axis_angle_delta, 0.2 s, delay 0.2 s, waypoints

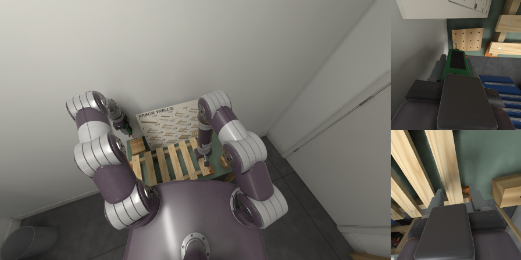R 349 -43 89, 1 0 -100, 34 -94 0, 62. L 501 435 192, 7 3 -100, -98 -18 -7, 46. Base. Camera 15 3 902, 56 0 -83, 0 -100 0

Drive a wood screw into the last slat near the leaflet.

right position: -1.3 -4.0 1.6; rotation: -0.43 0.89 0.14 0.5
left position: 0.0 -0.1 -0.5; rotation: 0.49 0.87 -0.04 0.3; gripper: 3.6
base: 0.0 0.0 0.0
